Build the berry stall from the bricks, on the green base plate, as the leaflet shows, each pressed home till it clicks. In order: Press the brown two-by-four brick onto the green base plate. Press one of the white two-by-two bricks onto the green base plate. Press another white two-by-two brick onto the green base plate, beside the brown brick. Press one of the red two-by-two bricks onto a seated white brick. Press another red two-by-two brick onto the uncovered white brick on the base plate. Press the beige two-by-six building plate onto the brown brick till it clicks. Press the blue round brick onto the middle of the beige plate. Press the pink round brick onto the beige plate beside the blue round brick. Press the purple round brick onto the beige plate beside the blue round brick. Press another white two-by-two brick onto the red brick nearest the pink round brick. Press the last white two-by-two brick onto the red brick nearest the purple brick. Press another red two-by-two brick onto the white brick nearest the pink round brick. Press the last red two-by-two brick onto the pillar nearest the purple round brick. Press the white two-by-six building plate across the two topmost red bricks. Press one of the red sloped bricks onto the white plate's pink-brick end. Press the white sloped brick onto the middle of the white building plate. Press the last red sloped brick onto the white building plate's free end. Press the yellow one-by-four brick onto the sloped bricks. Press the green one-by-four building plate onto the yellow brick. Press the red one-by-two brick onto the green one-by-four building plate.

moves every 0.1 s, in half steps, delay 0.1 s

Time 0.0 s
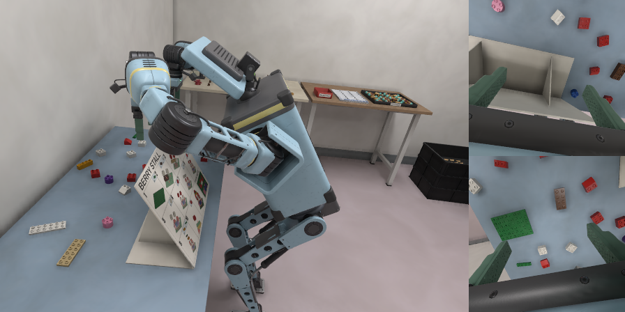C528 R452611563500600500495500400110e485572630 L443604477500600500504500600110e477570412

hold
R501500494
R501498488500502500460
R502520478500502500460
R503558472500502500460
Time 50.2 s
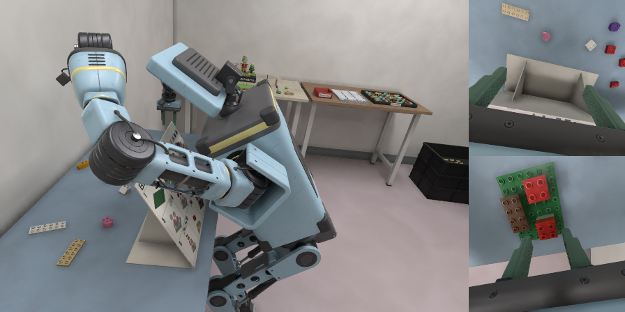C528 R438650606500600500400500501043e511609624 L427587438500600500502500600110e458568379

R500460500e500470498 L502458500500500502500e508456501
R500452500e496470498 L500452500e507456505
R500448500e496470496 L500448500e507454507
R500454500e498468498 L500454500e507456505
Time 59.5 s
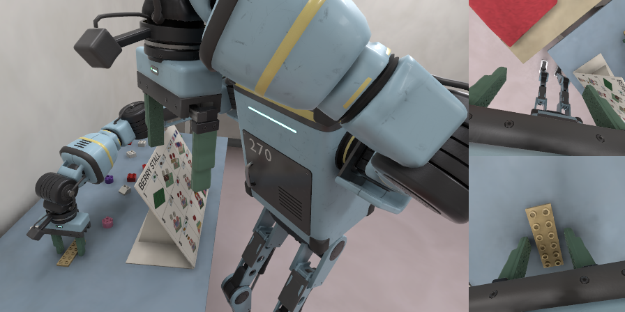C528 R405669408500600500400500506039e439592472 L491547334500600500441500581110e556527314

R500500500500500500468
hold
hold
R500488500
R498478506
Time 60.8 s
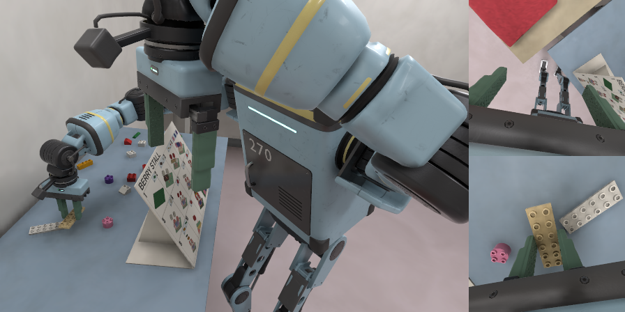C528 R394658437500600500400500506030e437584498 L491547334500600500441500581110e556528314

R490492527500500500500
R496498510
hold
hold
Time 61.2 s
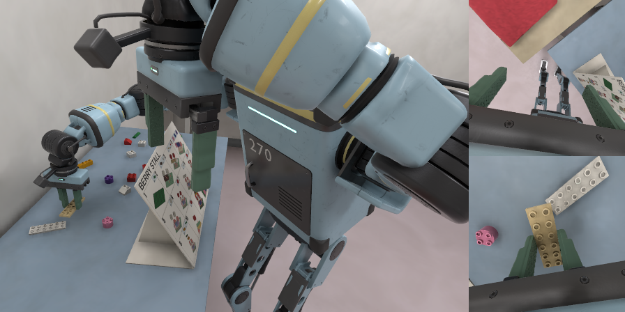C528 R392657442500600500400500506030e437584501 L491547334500600500441500581110e556528314

B500500499
B499499493
B497497482
B495494469
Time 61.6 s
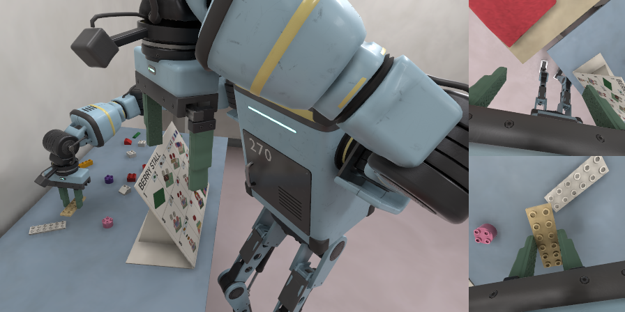C528 R393657446500600500400500508030e439584505 L489548336500600500443500582110e553528315

B493492457
R499500502 B491490447
B489489438
B488488431
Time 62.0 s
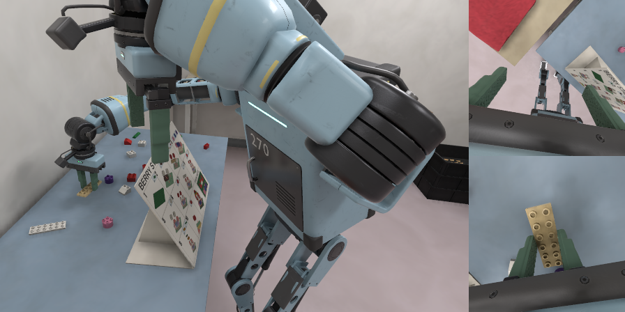C528 R397657478500600500403500524030e452584528 L475547354500600500456500590110e535528323

B487488427
B487487426
B487487425
B487488428
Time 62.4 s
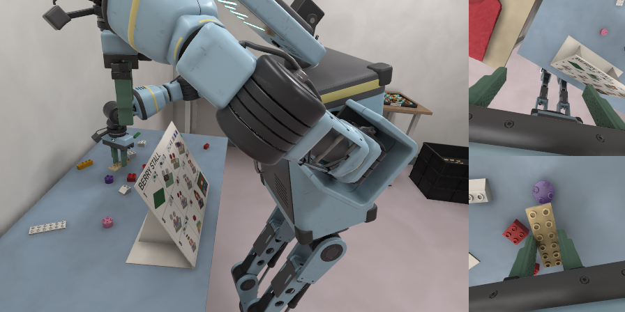C528 R412657522500600500411500545030e477584558 L460547383500600500478500598110e512527339

B488489433
B490490441
B492491449
B493493460
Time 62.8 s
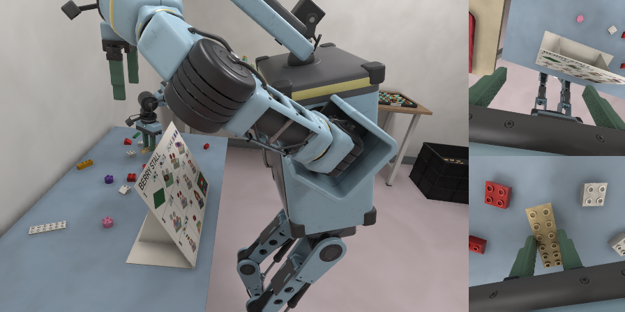C528 R431657554500600500421500561030e502584578 L453547409500600500496500600110e496527356

B495495471
B497497484
hold
hold
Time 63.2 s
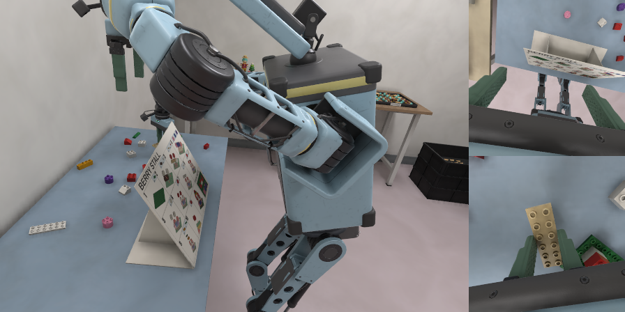C528 R439657563500600500424500565030e510584583 L452547417500600500502500600110e491527362

hold
hold
hold
R503482506500492500500
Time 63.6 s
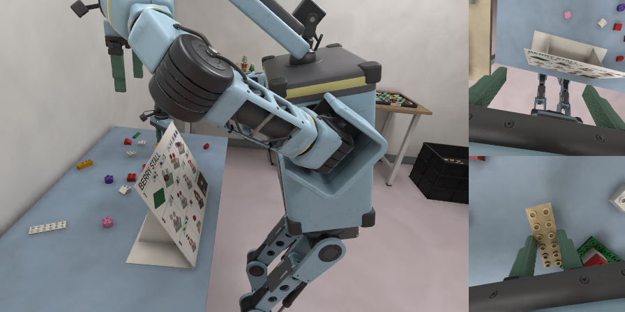C528 R438657563500600500424500565030e510584582 L452547417500600500502500600110e492528362

R505464516500480500500
R511460539500472500500
R520468565500468500500
R523480578500466500500
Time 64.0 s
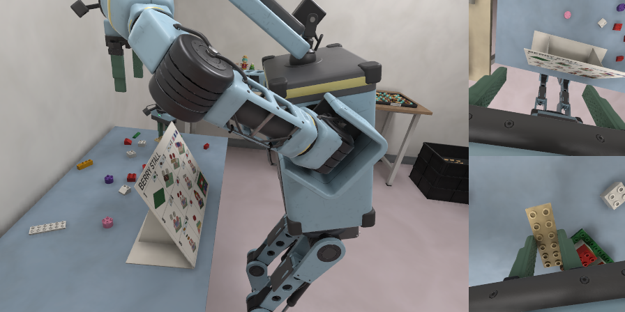C528 R441650571500600500413500549030e514580587 L452547417500600500502500600110e492528362

R525488582500464500500
R525492584500464500500
R525496582502466500500
R522506572502466500500
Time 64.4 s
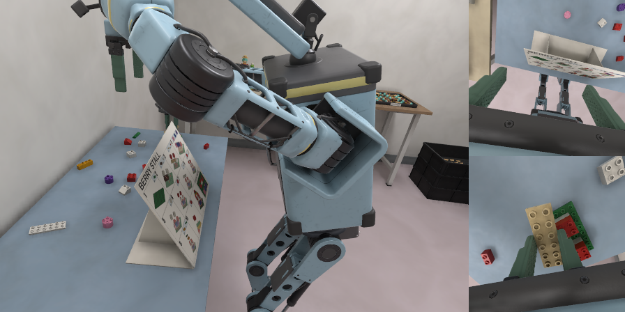C528 R447647589500600500403500525030e522578592 L452547417500600500502500600110e492528362

R519516561500466500500
R512526541500470500500
R504530520502476500500
R503522506
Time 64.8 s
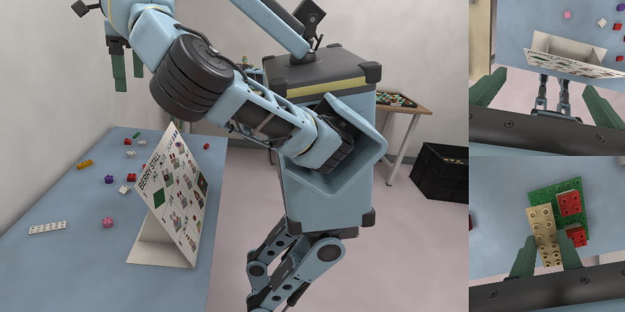C528 R450652598500600500400500502030e524579593 L452547417500600500502500600110e492528362

R500508502500496500500
R500500500
hold
hold
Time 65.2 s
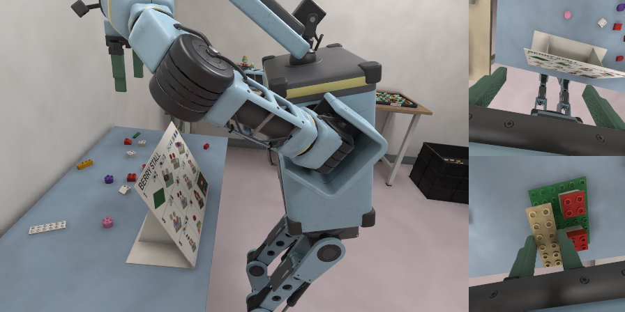C528 R450653599500600500400500501030e524580593 L452547417500600500502500600110e492527362

hold
hold
R498498498
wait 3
R504516500
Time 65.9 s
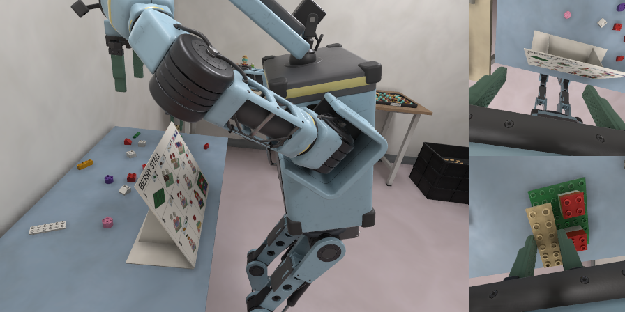C528 R449653598500600500400500501030e523580593 L452547417500600500502500600110e492528362

R506530501
R504536502
R500534500
R500526498
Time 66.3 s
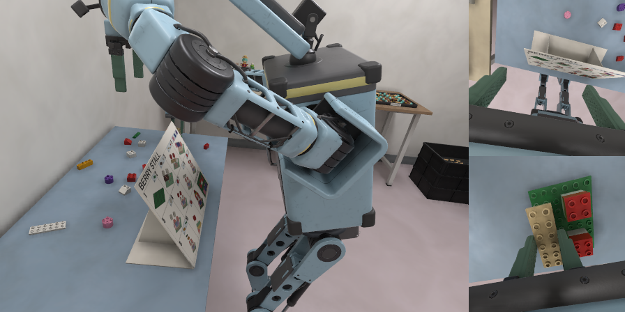C528 R450659599500600500400500501030e523582592 L452547417500600500502500600110e492528362

R500516500
R500508502
R500508500
hold
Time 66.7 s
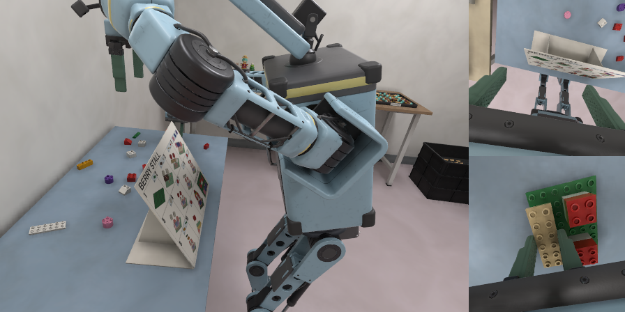C528 R450662598500600500400500501030e522583591 L452547417500600500502500600110e492527362

R502508500
hold
hold
R502504500
R502500500500500498511
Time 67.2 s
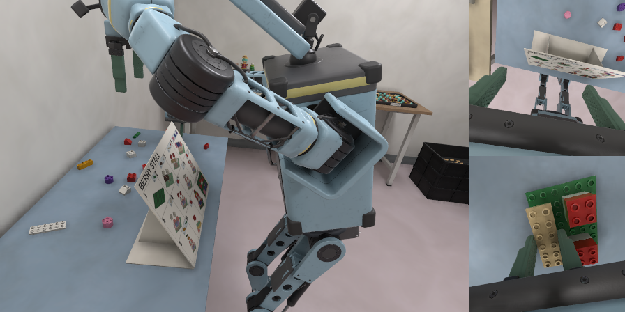C528 R450662598500600500400500501030e522583592 L452548417500600500502500600110e492528362

hold
hold
hold
R498496500
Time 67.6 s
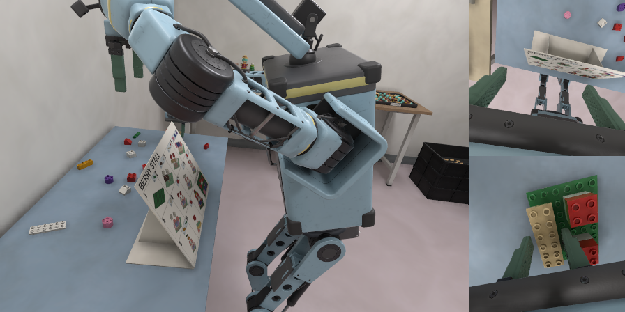C528 R450662598501600500400501501041e522583592 L452547417500600500502500600110e492527362

R498486500
R500476500
R502482500
hold
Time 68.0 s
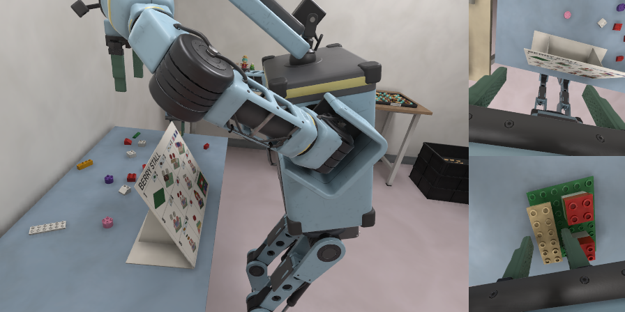C528 R450659599501600500400501501041e523582592 L452547417500600500502500600110e492527362

R500500500
R498500500500500500471
hold
hold
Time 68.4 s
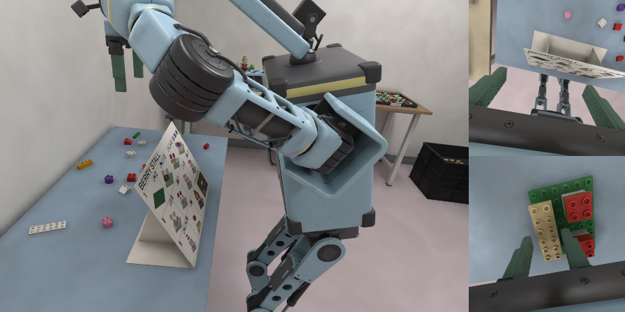C528 R450658598501600500400501501032e523582592 L452547417500600500502500600110e492528362

hold
R500502500
R500506500
R500512500
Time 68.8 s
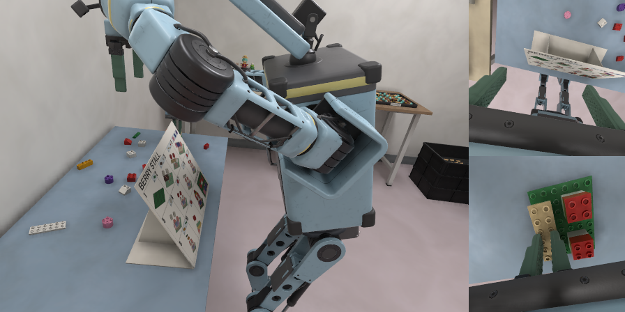C528 R450659598501600500400501501012e523582592 L452547417500600500502500600110e492527362

R500518500
R502520500
R502524500
R502532500
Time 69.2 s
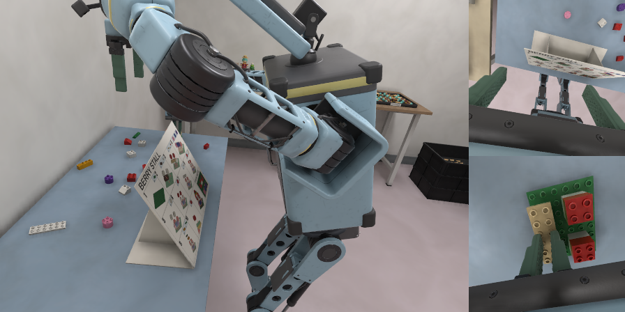C528 R450660598500600500400500501013e522583592 L452547416500600500502500600110e492527362

hold
hold
hold
hold
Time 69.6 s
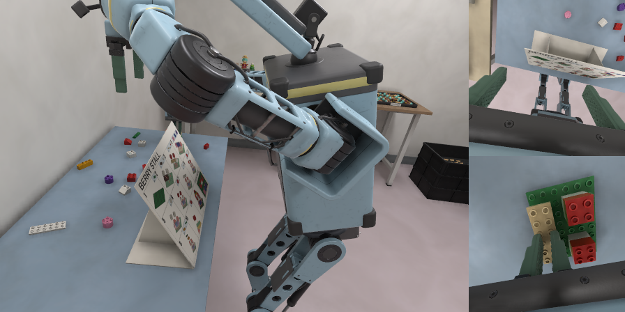C528 R450661598500600500400500501013e522583591 L452548416500600500502500600110e492528362

R502512500
R502498500
R502474500
R500452502
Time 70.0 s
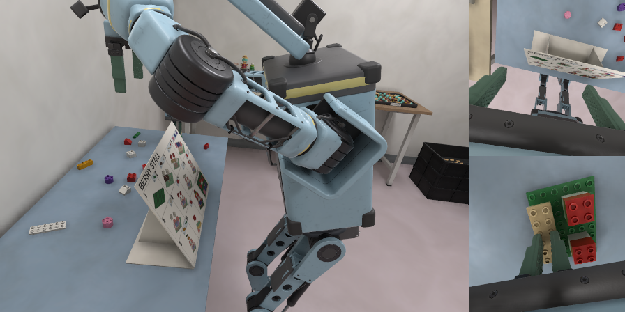C528 R450659598501600500400501501012e523582592 L452548417500600500502500600110e491528362

R500462500
hold
R500500500
hold
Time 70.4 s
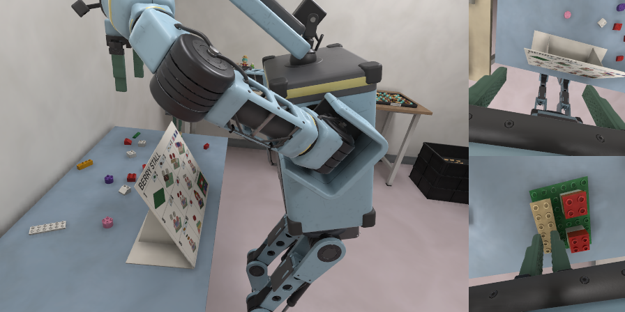C528 R450654598501600500400501501012e524580593 L452547417500600500502500600110e492527362

Re498492500
Re496484500
Re494478501
Re492478501
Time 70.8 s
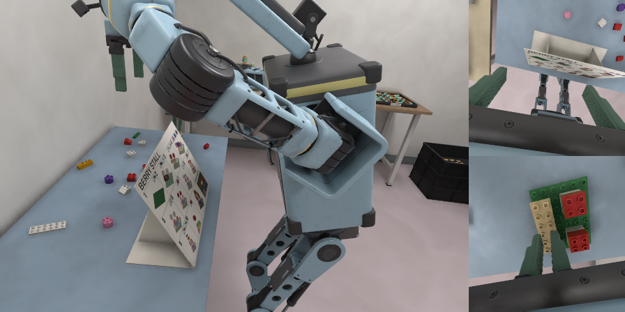C528 R450654598501600500400501501012e523577593 L452547417500600500502500600110e492527362

Re492476499
Re492476499
Re492476497
Re490480497
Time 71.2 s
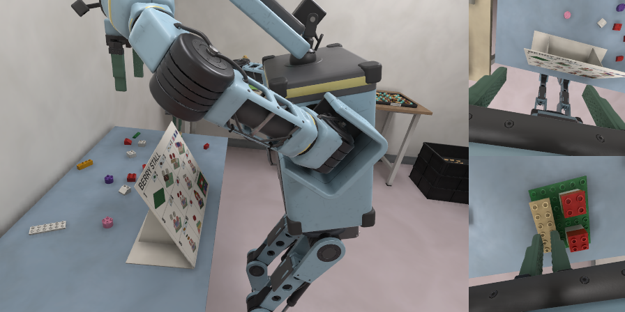C528 R450654598501600500400501501012e521572593 L452547417500600500502500600110e492528362

R498498500e490476497
Re490478495
Re490476495
Re489476493
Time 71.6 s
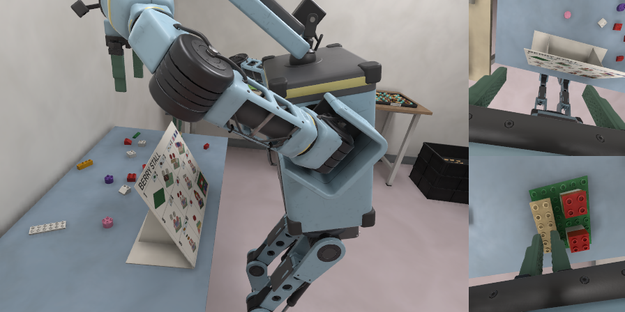C528 R450654598500600500400500501012e519567592 L452547417500600500502500600110e492527362

R502502502e487478493
Re489478493
hold
hold
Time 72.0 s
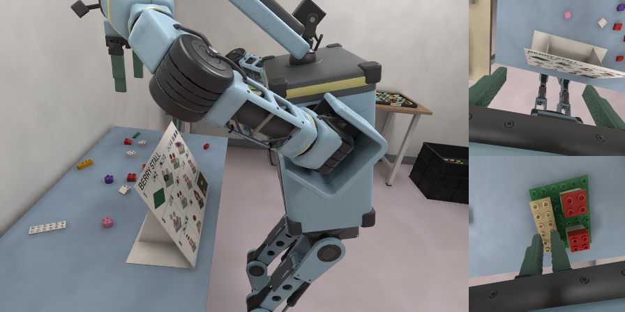C528 R450654599501600499400501501012e517563591 L452547417500600500502500600110e492527362

hold
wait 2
R500492498502492500500
R501484494502482500537e513498507
R507482487502474500500e519504512
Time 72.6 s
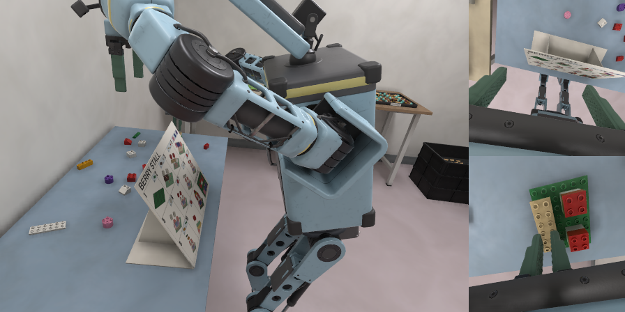C528 R450653598501600500400501496012e518563591 L452547417500600500502500600110e492527362

R511484483504468500500e523504514
R512484475504466502500
R515488467504466502500
R517492460504466502500
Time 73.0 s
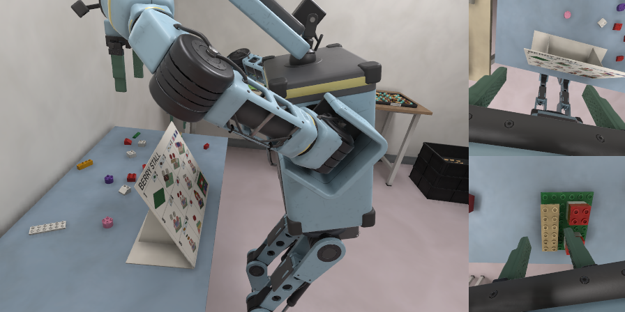C528 R452649593499600503404500473049e523562594 L452547417500600500502500600110e492528362

R519496460502468500500
R519500460502468500500e517508509
R519500458504466502500
R519502458504466502500
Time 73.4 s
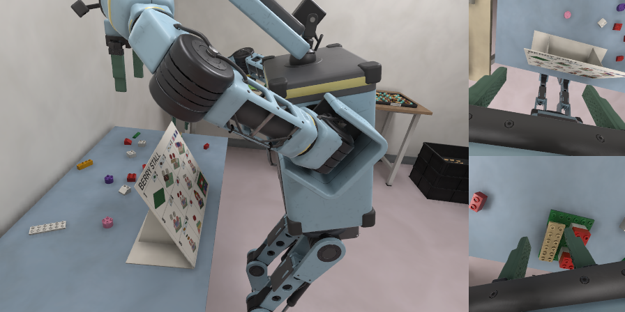C528 R456648585498600505414501450049e527563596 L452547417500600500502500600110e492527362

R519502458502466502500
R517504458502466502500
R517504458502468504500
R519504458502468504500
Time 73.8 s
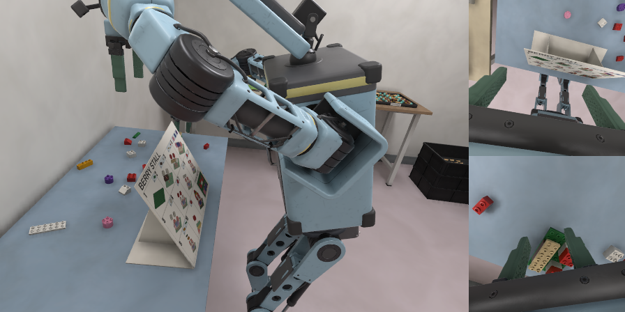C528 R460649575494600507430501429049e528563597 L452547417500600500502500600110e492527362

R519504458502466502500
R519504458502466502500
R518504456500466502500
R516504456500466504500
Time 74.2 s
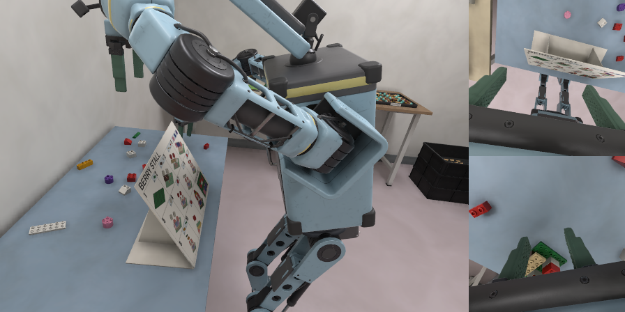C528 R464650566490599506450501413049e529563598 L452547417500600500502500600110e492527362

R517504458500468504500
R519504458500468502500
R519504458500466504500e494494497
R516504456500466504500e492492497
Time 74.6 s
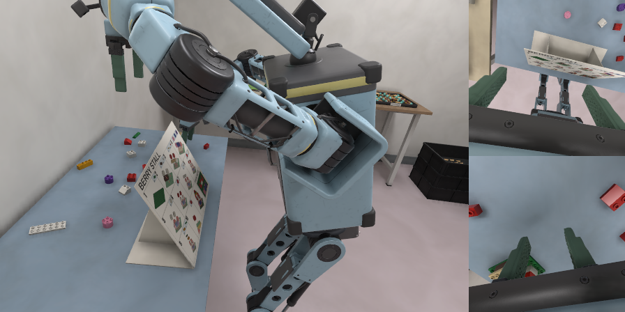C528 R468650557487599504473500404049e529563597 L452547417500600500502500600110e492527362

R516502456500466504500e494500497
R518502456500466504500
R518504456500468504500
R518506456500468502500
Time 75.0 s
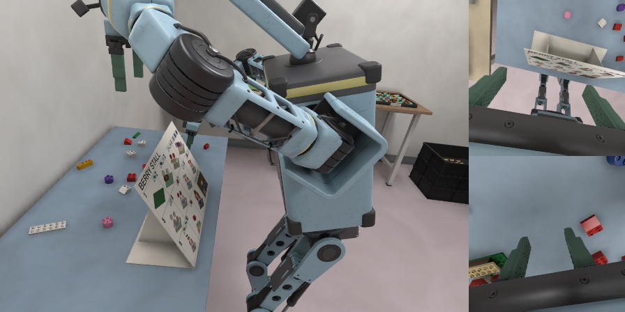C528 R471651547483598500499500400049e528563597 L452547417500600500502500600110e492527362

R518504456500466502500e496516498
R518504456498466504500
R521504458498466504500
R518504456498466504500
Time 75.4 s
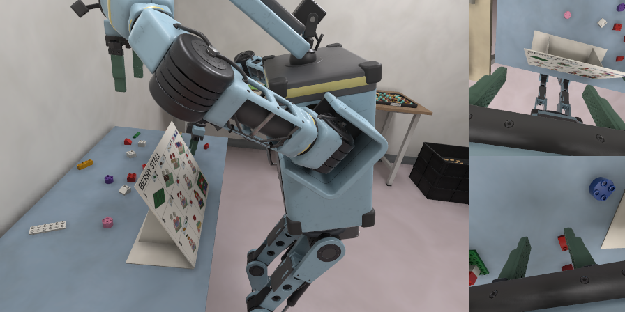C528 R475652537481598495525500403049e526566596 L452547417500600500502500600110e492527362

R518504456498468502500
R518506456498468502500
R519508458498466504500
R519510458498466504500
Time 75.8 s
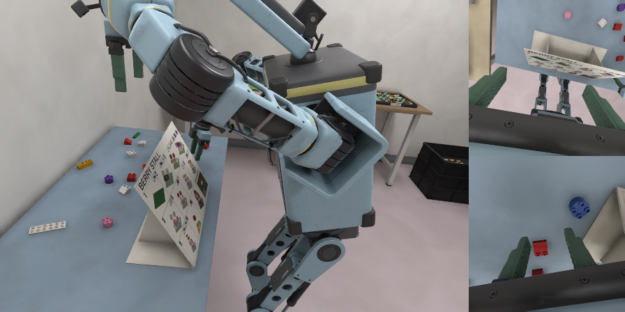C528 R479653528480597489548500413049e523567594 L452547417500600500502500600110e492527362

R517512460498466502500
R515514467498466502500e479500488
R514516471496468502500
R510516477496468502500
